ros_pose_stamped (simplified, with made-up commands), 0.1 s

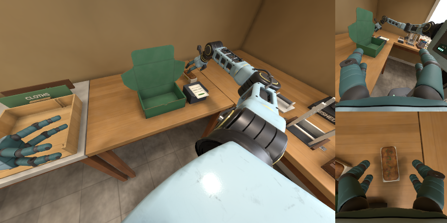R 499 -702 104, 55 -24 -80, -41 -91 0, 88, tips 19 -52 131, 19 52 131, -19 52 131, -19 -52 131. L 439 70 228, -23 -97 -7, -95 20 26, 112, tips 19 66 131, 19 -66 131, -19 -66 131, -19 66 131. Base. Head -44 51. Camera 107 -55 519, 45 -44 -77, -70 -71 0
right_pose: {position: {x: 0.4988, y: -0.7018, z: 0.1042}, orientation: {x: 0.928, y: -0.197, z: 0.311, w: 0.064}}
right_gripper: {position: 0.0878}
right_thumb: {thumb_x: 0.0186, thumb_y: -0.0521, thumb_z: 0.1311}
right_index: {index_x: 0.0186, index_y: 0.0519, index_z: 0.1312}
right_middle: {middle_x: -0.0186, middle_y: 0.0519, middle_z: 0.1312}
right_ring: {ring_x: -0.0186, ring_y: -0.0519, ring_z: 0.1312}
left_pose: {position: {x: 0.4389, y: 0.0700, z: 0.2278}, orientation: {x: 0.525, y: -0.510, z: 0.351, w: 0.585}}
left_gripper: {position: 0.1117}
left_thumb: {thumb_x: 0.0186, thumb_y: 0.0661, thumb_z: 0.1310}
left_index: {index_x: 0.0186, index_y: -0.0662, index_z: 0.1310}
left_middle: {middle_x: -0.0186, middle_y: -0.0662, middle_z: 0.1310}
left_ring: {ring_x: -0.0186, ring_y: 0.0662, ring_z: 0.1310}
base: {forward: 0.0000, left: 0.0000, turn_left: 0.000}
head: {pan: -0.776, tilt: 0.883}

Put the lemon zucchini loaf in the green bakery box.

right_pose: {position: {x: 0.5185, y: -0.7070, z: 0.0789}, orientation: {x: 0.929, y: -0.193, z: 0.311, w: 0.063}}
right_gripper: {position: 0.0793}
right_thumb: {thumb_x: 0.0186, thumb_y: -0.0481, thumb_z: 0.1311}
right_index: {index_x: 0.0186, index_y: 0.0469, index_z: 0.1322}
right_middle: {middle_x: -0.0186, middle_y: 0.0469, middle_z: 0.1322}
right_ring: {ring_x: -0.0186, ring_y: -0.0469, ring_z: 0.1322}
left_pose: {position: {x: 0.4392, y: 0.0699, z: 0.2276}, orientation: {x: 0.525, y: -0.510, z: 0.351, w: 0.585}}
